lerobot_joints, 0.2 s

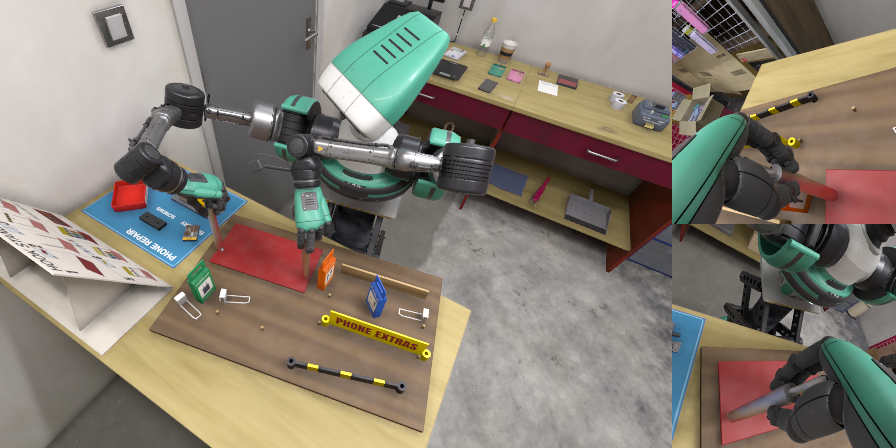R joints 137 62 -110 91 142 -114 -105, 409 -295 189, 1 0 -100, -81 59 -1, 11, tips 15 32 124, 24 59 126, 7 57 125, -10 43 56, -22 42 51. L joints 139 8 -96 106 95 -101 122, 410 -55 176, 1 1 -100, -87 -50 -2, 9, tips 15 -33 124, 23 -53 124, 7 -61 125, -10 -43 56, -22 -42 51. Torso joints 186. Base. Camera 869 113 808, -64 -14 -75, -30 95 8
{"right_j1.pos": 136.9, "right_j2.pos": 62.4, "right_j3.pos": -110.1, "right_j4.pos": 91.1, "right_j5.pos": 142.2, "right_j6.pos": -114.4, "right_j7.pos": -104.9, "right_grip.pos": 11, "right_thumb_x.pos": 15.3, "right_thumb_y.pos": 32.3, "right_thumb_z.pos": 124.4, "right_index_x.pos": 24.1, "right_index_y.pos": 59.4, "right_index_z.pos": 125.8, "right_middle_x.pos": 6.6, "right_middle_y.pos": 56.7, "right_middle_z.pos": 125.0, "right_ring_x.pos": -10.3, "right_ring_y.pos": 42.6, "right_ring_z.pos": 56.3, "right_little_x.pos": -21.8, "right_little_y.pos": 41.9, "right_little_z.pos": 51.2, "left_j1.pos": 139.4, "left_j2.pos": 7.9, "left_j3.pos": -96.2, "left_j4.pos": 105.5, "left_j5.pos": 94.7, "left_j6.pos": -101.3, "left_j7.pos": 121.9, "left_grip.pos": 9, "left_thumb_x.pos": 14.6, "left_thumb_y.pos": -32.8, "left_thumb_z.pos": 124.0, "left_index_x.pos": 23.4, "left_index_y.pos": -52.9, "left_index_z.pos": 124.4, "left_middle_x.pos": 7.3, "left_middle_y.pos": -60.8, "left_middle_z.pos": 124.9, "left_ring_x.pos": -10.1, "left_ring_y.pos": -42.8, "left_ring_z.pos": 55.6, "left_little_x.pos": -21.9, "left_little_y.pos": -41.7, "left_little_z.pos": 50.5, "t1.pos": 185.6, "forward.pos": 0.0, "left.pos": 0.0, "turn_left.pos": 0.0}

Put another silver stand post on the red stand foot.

{"right_j1.pos": 136.9, "right_j2.pos": 63.3, "right_j3.pos": -109.9, "right_j4.pos": 92.4, "right_j5.pos": 142.1, "right_j6.pos": -114.2, "right_j7.pos": -104.4, "right_grip.pos": 0, "right_thumb_x.pos": 18.7, "right_thumb_y.pos": 53.5, "right_thumb_z.pos": 117.2, "right_index_x.pos": 21.1, "right_index_y.pos": 44.6, "right_index_z.pos": 119.9, "right_middle_x.pos": 6.1, "right_middle_y.pos": 49.8, "right_middle_z.pos": 121.8, "right_ring_x.pos": -10.5, "right_ring_y.pos": 43.0, "right_ring_z.pos": 56.1, "right_little_x.pos": -21.4, "right_little_y.pos": 41.9, "right_little_z.pos": 51.2, "left_j1.pos": 139.5, "left_j2.pos": 8.0, "left_j3.pos": -96.2, "left_j4.pos": 105.6, "left_j5.pos": 94.6, "left_j6.pos": -101.3, "left_j7.pos": 121.8, "left_grip.pos": 0, "left_thumb_x.pos": 15.2, "left_thumb_y.pos": -52.9, "left_thumb_z.pos": 116.9, "left_index_x.pos": 22.3, "left_index_y.pos": -50.1, "left_index_z.pos": 123.4, "left_middle_x.pos": 5.7, "left_middle_y.pos": -46.5, "left_middle_z.pos": 117.9, "left_ring_x.pos": -10.5, "left_ring_y.pos": -42.4, "left_ring_z.pos": 56.1, "left_little_x.pos": -21.3, "left_little_y.pos": -41.3, "left_little_z.pos": 51.0, "t1.pos": 185.7, "forward.pos": 0.0, "left.pos": -0.2, "turn_left.pos": 0.0}
